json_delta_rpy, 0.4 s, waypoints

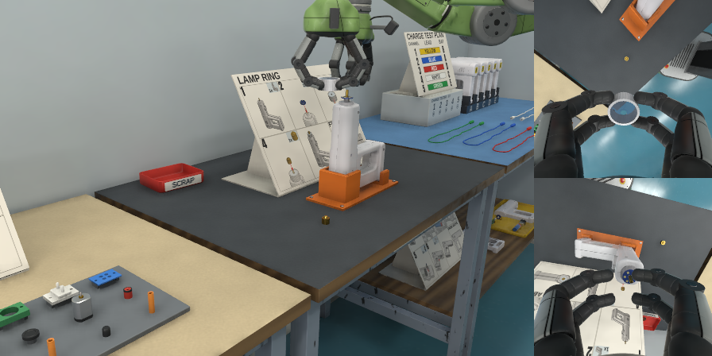R 550 -42 254, 1 3 -100, 31 95 4, 22, tips 18 -19 131, 18 19 131, -18 19 131, -18 -19 130. L 582 176 275, 0 0 -100, -98 -19 0, 23, tips 18 21 131, 18 -19 131, -18 -16 131, -18 18 131. Base. Camera 517 1056 399, 18 -93 -31, -98 -19 1

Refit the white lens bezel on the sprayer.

{"right": {"position": {"x": -29.8, "y": -55.9, "z": -24.3}, "rotation": {"roll": 3.4, "pitch": -9.0, "yaw": 39.6}, "thumb": {"thumb_x": 0.0, "thumb_y": 0.1, "thumb_z": 0.0}, "index": {"index_x": 0.0, "index_y": 0.1, "index_z": -0.1}, "middle": {"middle_x": 0.0, "middle_y": 0.1, "middle_z": -0.1}, "ring": {"ring_x": 0.0, "ring_y": -0.9, "ring_z": 0.2}}, "left": {"position": {"x": -18.6, "y": -111.3, "z": -9.0}, "rotation": {"roll": 0.0, "pitch": 0.0, "yaw": -1.6}, "grip": 0.07, "thumb": {"thumb_x": -0.2, "thumb_y": -13.3, "thumb_z": -7.8}, "index": {"index_x": 6.0, "index_y": 22.0, "index_z": -14.0}, "middle": {"middle_x": 6.0, "middle_y": 18.0, "middle_z": -11.0}, "ring": {"ring_x": 6.0, "ring_y": -20.9, "ring_z": -13.0}}, "base": {"forward": 0.1, "left": 0.0, "turn_left": 0.0}}
